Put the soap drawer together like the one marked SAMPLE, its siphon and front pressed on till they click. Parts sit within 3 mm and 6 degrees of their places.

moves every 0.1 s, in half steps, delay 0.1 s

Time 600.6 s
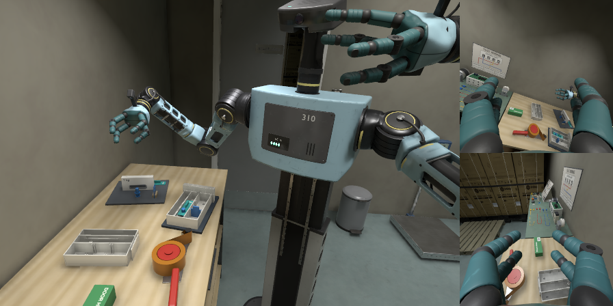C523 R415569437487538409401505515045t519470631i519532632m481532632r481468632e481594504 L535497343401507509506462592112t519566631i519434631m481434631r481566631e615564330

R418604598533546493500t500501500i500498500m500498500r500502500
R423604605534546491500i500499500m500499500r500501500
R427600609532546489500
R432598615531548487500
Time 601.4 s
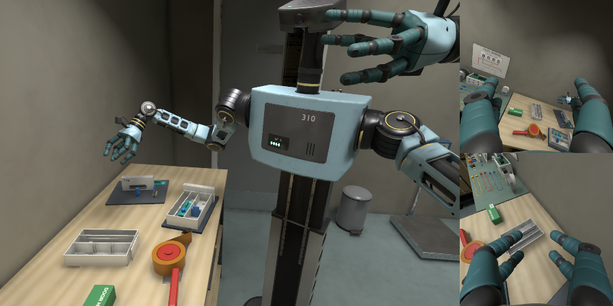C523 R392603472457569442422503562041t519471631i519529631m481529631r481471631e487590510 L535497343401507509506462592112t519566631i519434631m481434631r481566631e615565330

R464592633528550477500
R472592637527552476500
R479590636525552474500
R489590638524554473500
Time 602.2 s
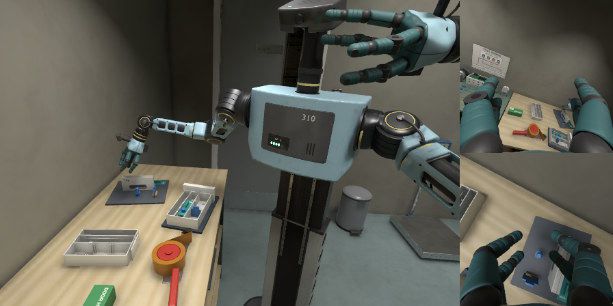C523 R387630512460590482462502593041t519471631i519529631m481529631r481471631e485585514 L535497343401507509506462592112t519566631i519434631m481434631r481566631e615565330

R523576610513552469500
R522562580510540474500
R516544554506528482500
R511526530
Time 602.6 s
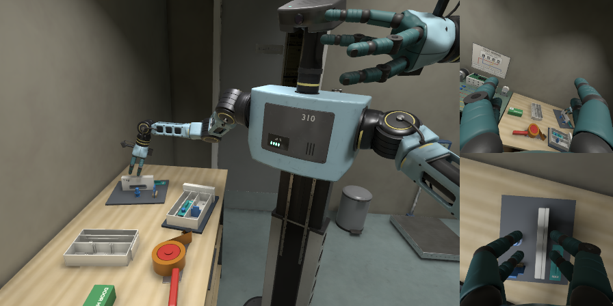C523 R390642527472596495486501599041t519471631i519529631m481529631r481471631e481583513 L535497343401507509506462592112t519566631i519434631m481434631r481566631e615565330

R506512513503508495500
hold
hold
hold
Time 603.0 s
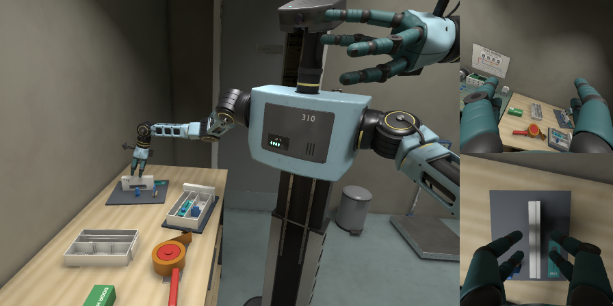C523 R391643528474596497488500599041t519471631i519529631m481529631r481471631e480583513 L535497343401507509506462592112t519566631i519434631m481434631r481566631e615564330

hold
hold
hold
R503496500
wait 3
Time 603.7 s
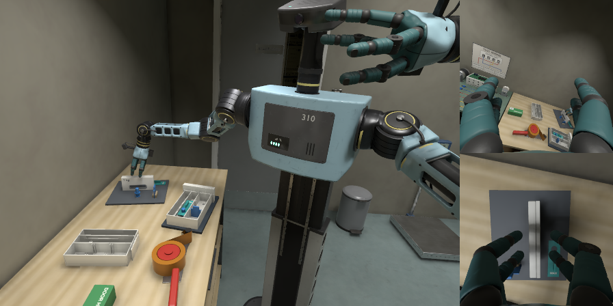C523 R391642528474596497488500599041t519471631i519529631m481529631r481471631e480583513 L535497343401507509506462592112t519566631i519434631m481434631r481566631e615564330

R502512496t500501500i500499500m500499500r500501500
R501524494500500503500t500507499i500489498m500489498r500510498
R501536494t500504500i500496500m500496500r500504500
R502542496t500510498i500486497m500486497r500514497
R503536497t500499501i500502501m500502501r500498501
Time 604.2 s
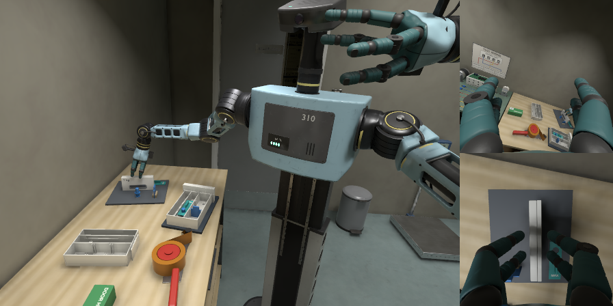C523 R391647528473596497488500599029t519477631i519522630m481522630r481478630e479584512 L535497343401507509506462592112t519566631i519434631m481434631r481566631e615564330

R502528499t500498501
Rt500496501i500506501m500506501r500494501
hold
hold
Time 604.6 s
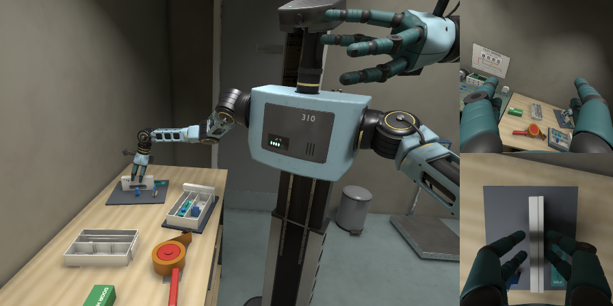C523 R391651527473596497488500599033t519475631i519524631m481524631r481475631e479585511 L535497343401507509506462592112t519566631i519434631m481434631r481566631e615564330

hold
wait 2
Rt500506500i500495500m500495500r500505500
hold
Rt500506500
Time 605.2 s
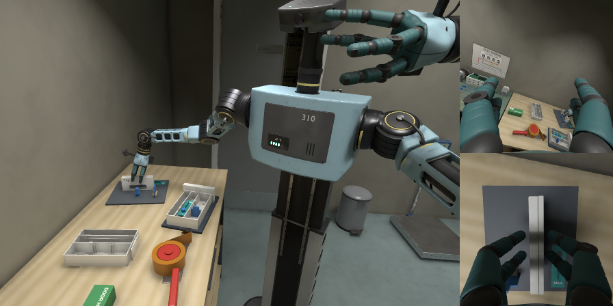C523 R391651527473596497488500599026t519479631i519522631m481522631r481478631e479585511 L535497343401507509506462592112t519566631i519434631m481434631r481566631e615565330

Rt500506500i500495500m500495500r500505500
Rt500506500i500495500m500495500r500505500
Rt500506500
Rt500501499i500501500m500501500r500505500
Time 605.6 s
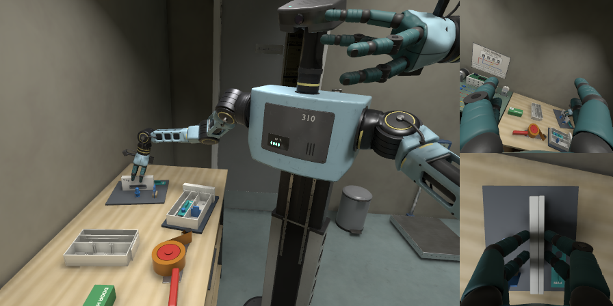C523 R391651527473596497488500599018t519484632i519519631m481518631r481483631e479585511 L535497343401507509506462592112t519566631i519434631m481434631r481566631e615564330

Rt500503499i500498500m500498500r500501500
Rt500514494i500481492m500481492r500517493
Rt500524488i500465481m500465481r500531482
Rt500530482i500457470m500457471r500540472
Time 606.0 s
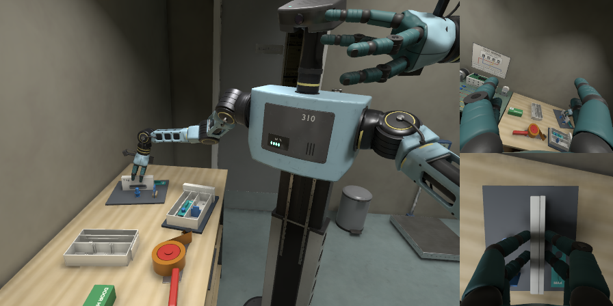C523 R391651527473596497488500599015t519486631i519518631m481517631r481485630e479585511 L535497343401507509506462592112t519566631i519434631m481434631r481566631e615565330

Rm500459472
R503496500t500528483i500458471
R503494500
R503492500t500528484
R503484500
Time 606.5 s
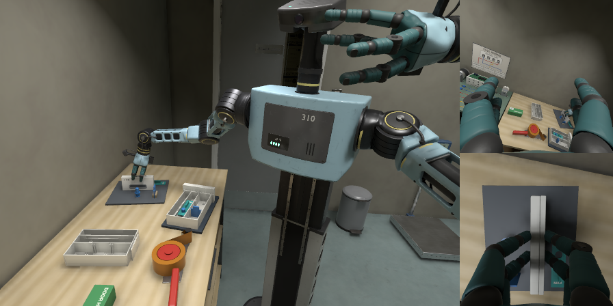C523 R391651527473596497488500599014t519487630i519517631m481516631r481486630e479585511 L535497343401507509506462592112t519566631i519434631m481434631r481566631e615564330

R503472500
R503452500e506492508
R503436500e506488511
R503428500e507486512
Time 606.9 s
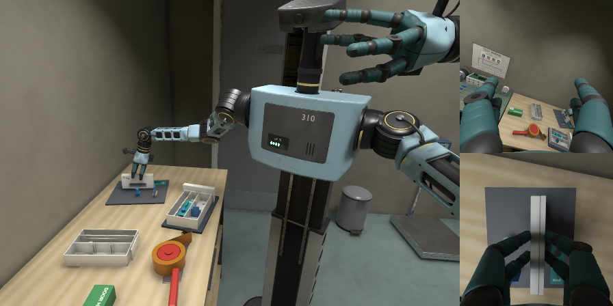C523 R391645527473596497488500599014t519487630i519517631m481516631r481486630e480584512 L535497343401507509506462592112t519566631i519434631m481434631r481566631e615564330

R503432500
R503450500
hold
hold
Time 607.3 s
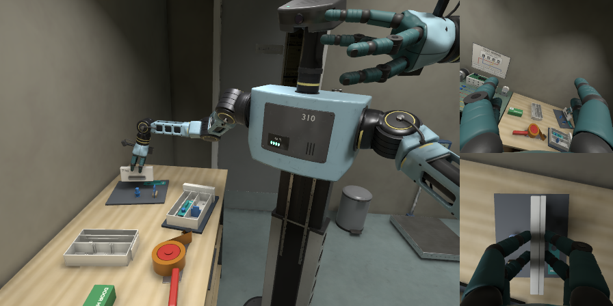C523 R391637527473596497488500599014t519487630i519517631m481516631r481486630e481582514 L535497343401507509506462592112t519566631i519434631m481434631r481566631e615565330

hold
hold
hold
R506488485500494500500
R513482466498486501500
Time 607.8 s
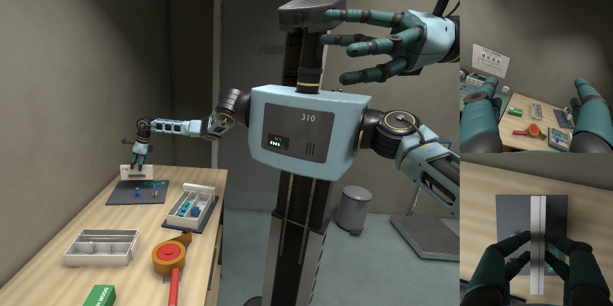C523 R391636527473596497488500599014t519487630i519517631m481516631r481486630e481582514 L535497343401507509506462592112t519566631i519434631m481434631r481566631e615564330

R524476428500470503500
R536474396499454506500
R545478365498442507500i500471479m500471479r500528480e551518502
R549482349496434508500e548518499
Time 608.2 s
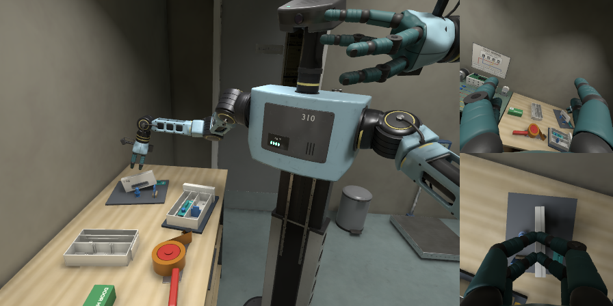C523 R395633514472596492469499595000t519496627i519506626m481505627r481496626e487583515 L535497343401507509506462592112t519566631i519434631m481434631r481566631e615564330

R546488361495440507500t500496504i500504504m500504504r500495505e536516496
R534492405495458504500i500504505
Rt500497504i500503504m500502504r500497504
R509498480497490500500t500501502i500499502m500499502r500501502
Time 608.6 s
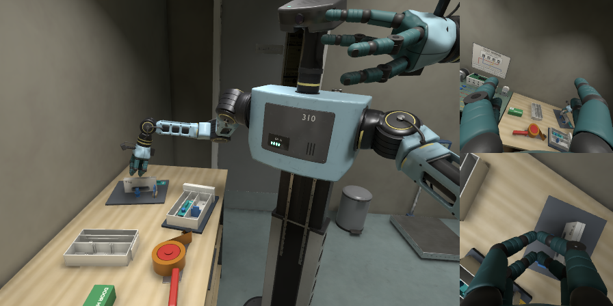C523 R400631497472595484447499585000t519492630i519509631m481509630r481492630e491585515 L535497343401507509506462592112t519566631i519434631m481434631r481566631e615564330

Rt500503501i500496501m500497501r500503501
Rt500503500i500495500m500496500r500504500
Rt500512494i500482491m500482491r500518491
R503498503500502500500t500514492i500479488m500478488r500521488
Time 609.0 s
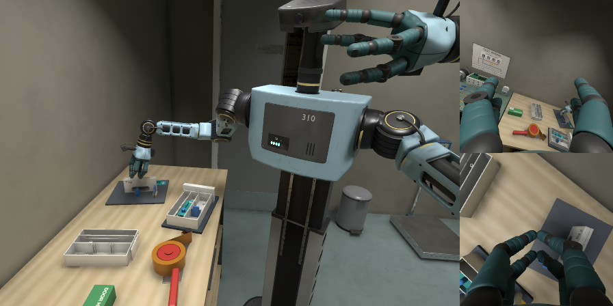C523 R401631496473595483445499584000t519495631i519507632m481507631r481494631e491585515 L535497343401507509506462592112t519566631i519434631m481434631r481566631e615565330

R500498513500506500500t500503497i500492494m500492494r500508494
R498500525502510499500t500484500i500512499m500512499r500487499
R492506548500520497500t500475500i500524500m500524500r500475500
R488512564502526496500t500478501
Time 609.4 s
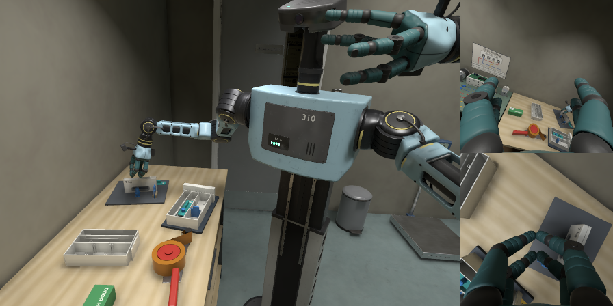C523 R400632500472595484450500587024t519478631i519519631m481519631r481481631e491584515 L535497343401507509506462592112t519566631i519434631m481434631r481566631e615565330

R485520580502534496500
R484524585503536495500i500507500
R484530588503538495500
R486534584503536495500i500501500m500501500r500500501
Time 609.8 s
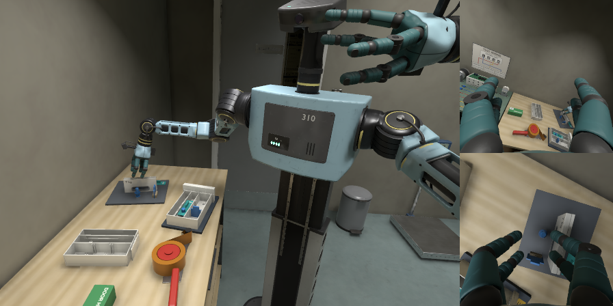C523 R397635511473596489465500594042t519471631i519529631m481529631r481470631e489584515 L535497343401507509506462592112t519566631i519434631m481434631r481566631e615565330

R488536577502534496500i500499500m500499500r500501500
R491536564502528496500m500499500
R494532546502520499500
R496524527502512499500
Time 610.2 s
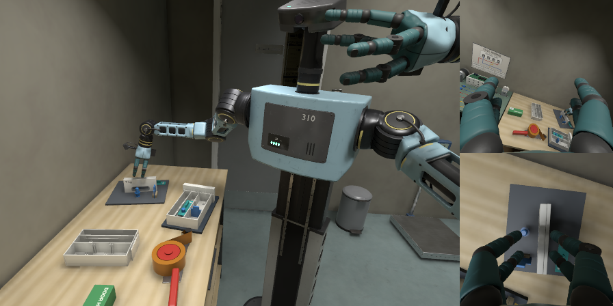C523 R395640522474596494480501598042t519471631i519529631m481529631r481471631e485583514 L535497343401507509506462592112t519566631i519434631m481434631r481566631e615565330

R499514514
hold
hold
R503500500
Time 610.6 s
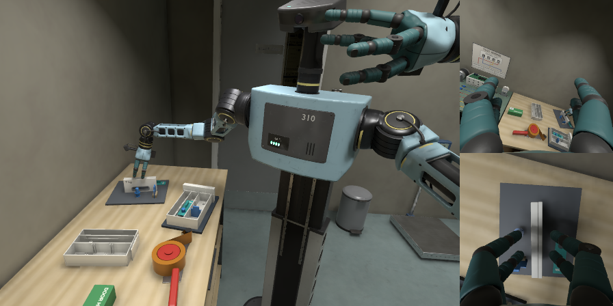C523 R395642523474597495482500598042t519471631i519529631m481529631r481472631e484583514 L535497343401507509506462592112t519566631i519434631m481434631r481566631e615564330

hold
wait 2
R501512502t500502500i500498500m500498500r500502500
R501524502501502502500t500504499i500494499m500494499r500506499e500514490
R501538502t500514496i500480494m500480494r500520494
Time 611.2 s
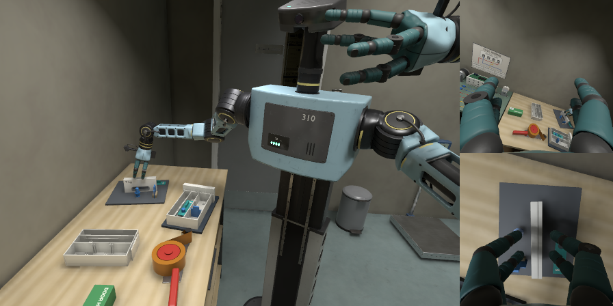C523 R395644524474596495483500598039t519472631i519527631m481527631r481473631e484584514 L535497343401507509506462592112t519566631i519434631m481434631r481566631e615564330

R503542500t500504499i500494499m500494499r500506499
R503538500t500512497i500482495m500482495r500518495
R503528500t500495502i500509503m500509503r500491503
R503518500t500495502m500510503r500490503
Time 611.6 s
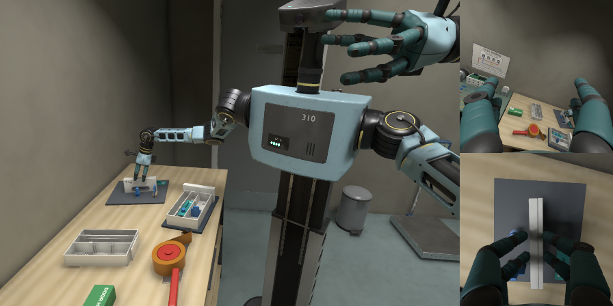C523 R395649524474596496483499599015t519482629i519514628m481517629r481483629e484586512 L535497343401507509506462592112t519566631i519434631m481434631r481566631e615564330

Ri500513503m500512503r500488503
Rm500506501r500494501
Ri500502500m500501500r500499500
Rm500498499
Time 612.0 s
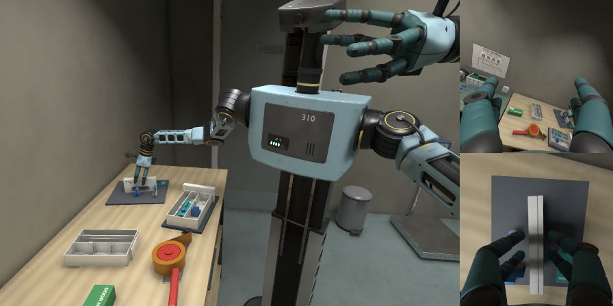C523 R395651524474596496483499599034t519475631i519526631m481527631r481473631e484586512 L535497343401507509506462592112t519566631i519434631m481434631r481566631e615564330

Rm500498500r500502500
hold
hold
Rt500505500i500496500m500495500r500506500
Rm500495500
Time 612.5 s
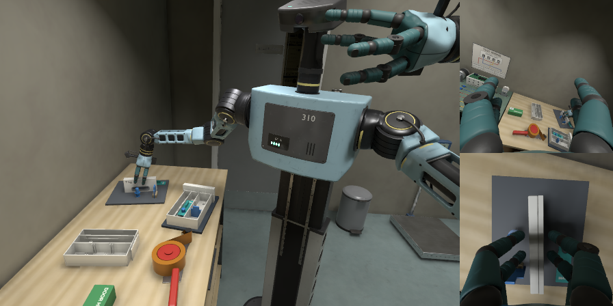C523 R395651524474596496483499599034t519475631i519525631m481525631r481475631e484586512 L535497343401507509506462592112t519566631i519434631m481434631r481566631e615564330

Rt500505500i500496500m500494500r500506500
Rt500505500i500496500m500495500r500506500
Rt500505500i500496500m500495500r500506500
Rt500505500i500496500m500495500r500506500
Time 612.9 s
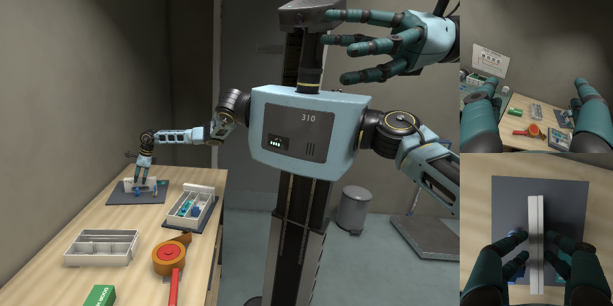C523 R395651524474596496483499599021t519482631i519520631m481519631r481483631e484586512 L535497343401507509506462592112t519566631i519434631m481434631r481566631e615564330

Rt499500500i500496500m500499500r500501500
Rt500501500i500499500m500497499r500502499
Rt500512495i500483494m500481492r500519492
Rt500523488i500469483m500466481r500535480
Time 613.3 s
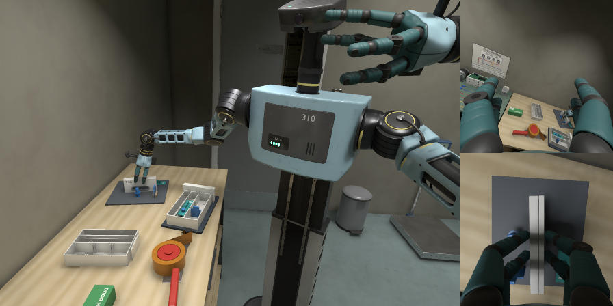C523 R395651524474596496483499599019t518483631i519518631m481518632r481483632e484586512 L535497343401507509506462592112t519566631i519434631m481434631r481566631e615565330

Rt500529483i500460473m500458471r500543470
Rt500527484i500460473m500458471r500541470
Rt500526485r500540471
hold
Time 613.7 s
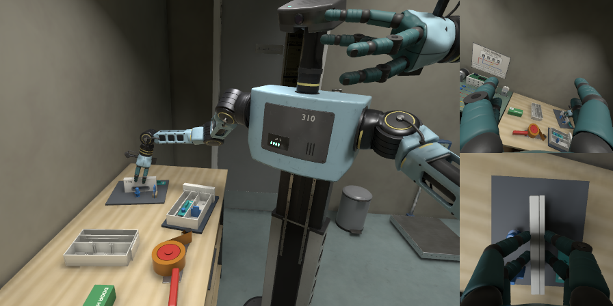C523 R395651524474596496483499599014t518486630i519517631m481517631r481486631e484586512 L535497343401507509506462592112t519566631i519434631m481434631r481566631e615564330

R503496500
R503494500
R503488500
R503478500
R503462500
R503442500
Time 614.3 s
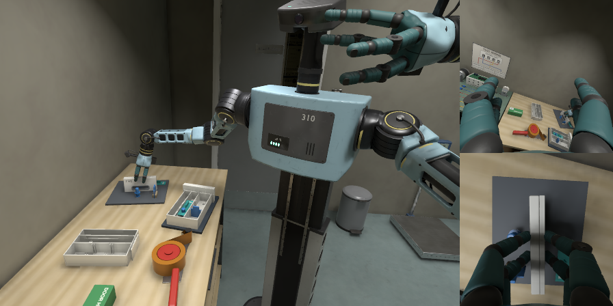C523 R395649524474596496483500599014t518486630i519517631m481517631r481486631e484586513 L535497343401507509506462592112t519566631i519434631m481434631r481566631e615564330

R503432500
R501428502
R503442500e502488509
R500462500
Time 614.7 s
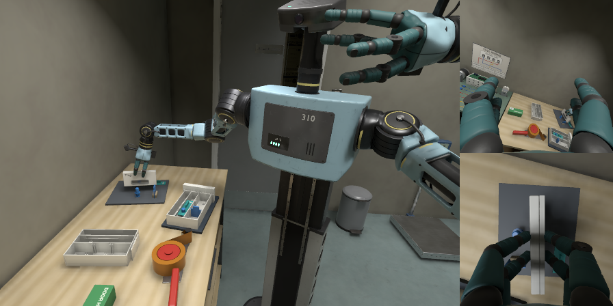C523 R395639524473596496483499599014t518486630i519517631m481517631r481486631e485583515 L535497343401507509506462592112t519566631i519434631m481434631r481566631e615565330

R502480499
hold
R503496500
hold
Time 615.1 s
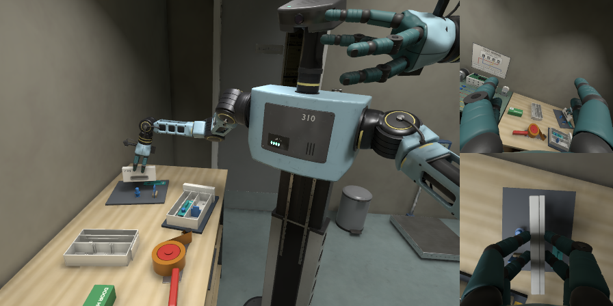C523 R395636524474596496483499599014t518486630i519517631m481517631r481486631e485583515 L535497343401507509506462592112t519566631i519434631m481434631r481566631e615565330

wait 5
R507490486500494500500
R513482469498486501500t500525486i500460472m500458470
R522476433498470504500
R531474399499456506500
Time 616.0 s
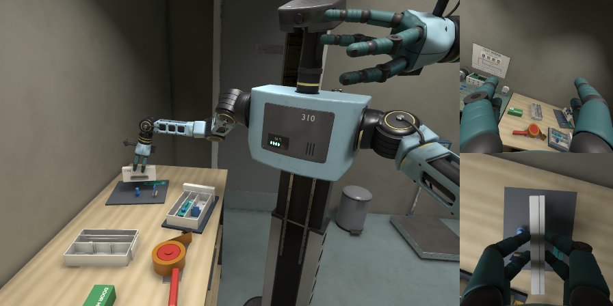C523 R396635521474596495480500598014t518486630i519517630m481517631r481486631e487583515 L535497344401507509506462592112t519566631i519434631m481434631r481566631e615564330

R540476372498444507500
R546480354498438507500e537512498
R547486345495434507500e532514495
R548488341495432507500
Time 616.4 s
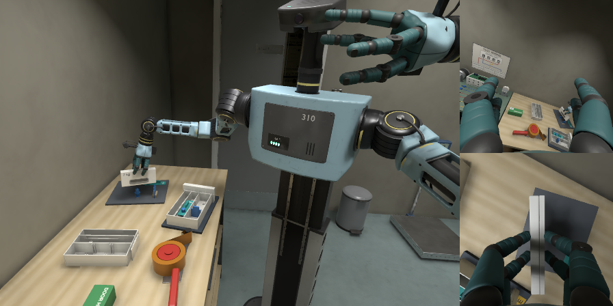C523 R401632503472595488454498589014t518486630i519517630m481517631r481486631e493584516 L535497343401507509506462592112t519566631i519434631m481434631r481566631e615564330

R548492341494432508500
R547492340492430506500
R546496341492430506500
R546498341491430505500
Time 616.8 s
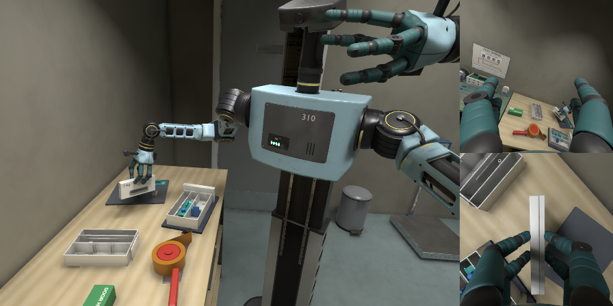C523 R408631479475594476426498567014t518486630i519517630m481517631r481486631e494585515 L535497343401507509506462592112t519566631i519434631m481434631r481566631e615564330

R547502343491432505500e467510488
R547504340491432505500e456512484
R547506343490432503500e444512479
R545510344490432503500e433508475
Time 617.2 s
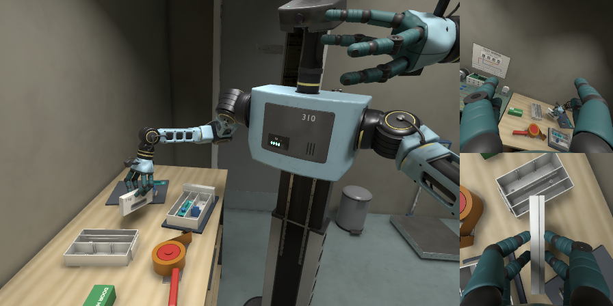C523 R416632451485592464406497534014t518486630i519517630m481517631r481486631e488586513 L535497343401507509506462592112t519566631i519434631m481434631r481566631e615564330

R543516356491436502500e430506472
R537522374491444502500
R528526408493458501500
R520524439496472501500
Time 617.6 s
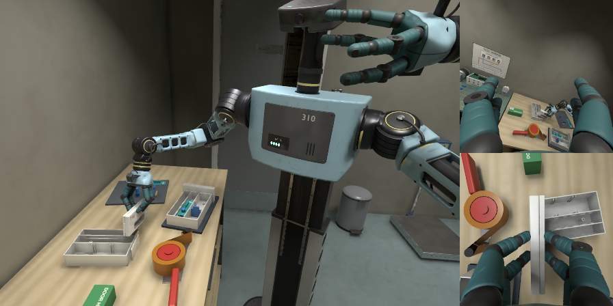C523 R421634433495591458400497507014t518486630i519517630m481517631r481486631e478587509 L535497343401507509506462592112t519566631i519434631m481434631r481566631e615564330

R510518468
R507510486
hold
hold
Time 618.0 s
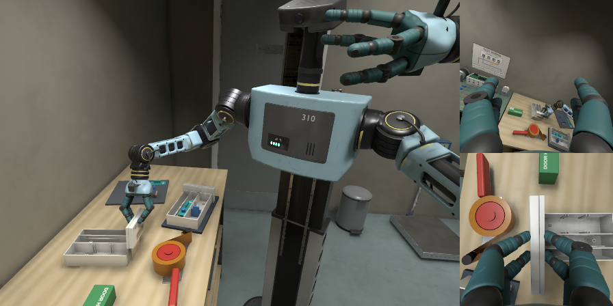C523 R423637427498590457400497498014t518486630i519517630m481517631r481486631e476588507 L535497343401507509506462592112t519566631i519434631m481434631r481566631e615564330

hold
R500502500497500500500
R497506500
R497512500t500525487i500460471
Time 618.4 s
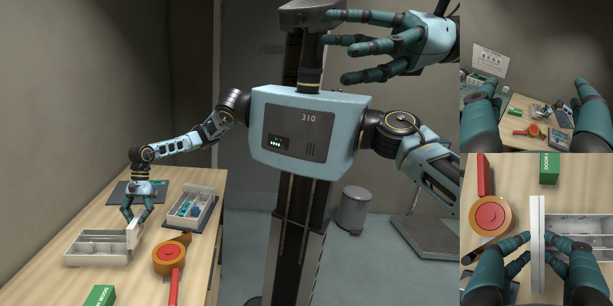C523 R423638427499590456400497497014t518486630i519517630m481517631r481486631e476588507 L535497343401507509506462592112t519566631i519434631m481434631r481566631e615564330

R498514501
R497512500498500501500
R496508501
R497506500501500502500
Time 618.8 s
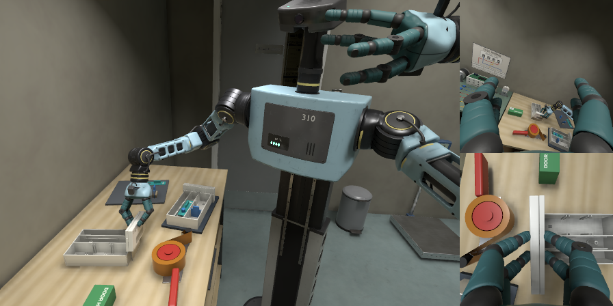C523 R422640427498590456400497497014t518486630i519517630m481517631r481486631e476588507 L535497343401507509506462592112t519566631i519434631m481434631r481566631e615564330

R499506498506500501500
R501508492513500500500
R501510486521500501500
R503512482526500500500
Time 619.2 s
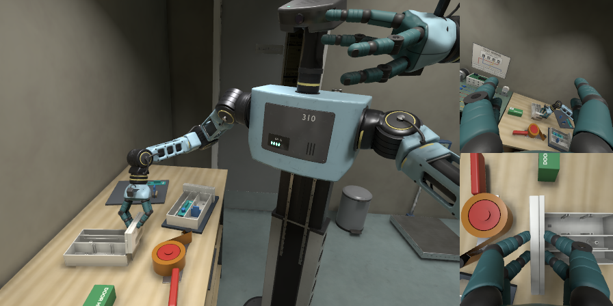C523 R422641426498592460400497497014t518486630i519517630m481517631r481486631e473588505 L535497343401507509506462592112t519566631i519434631m481434631r481566631e615564330

R502512483527500501500
R501512489518502500500
R501510494
hold
